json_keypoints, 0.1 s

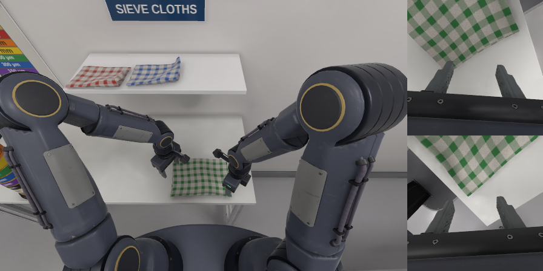R 325 -113 77, 0 0 -100, 82 -57 0, 66. L 399 137 77, 0 0 -100, -82 57 0, 66. Base. Head 0 52. Camera 48 0 748, 61 0 -79, 0 -100 0
{"right": {"points": [325.3, -113.0, 197.5, 289.8, -88.4, 77.5, 360.7, -137.9, 77.5]}, "left": {"points": [399.8, 137.1, 197.1, 364.1, 161.8, 77.2, 434.8, 112.3, 77.0]}, "base": [0.0, 0.0, 0.000], "head": [0.001, 0.909]}

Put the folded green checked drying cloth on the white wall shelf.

{"right": {"points": [325.3, -109.8, 196.0, 290.4, -84.3, 76.0, 359.9, -135.6, 75.9]}, "left": {"points": [401.6, 134.3, 196.4, 367.5, 159.9, 76.3, 437.0, 108.6, 76.6]}, "base": [0.1, -0.2, 0.000]}
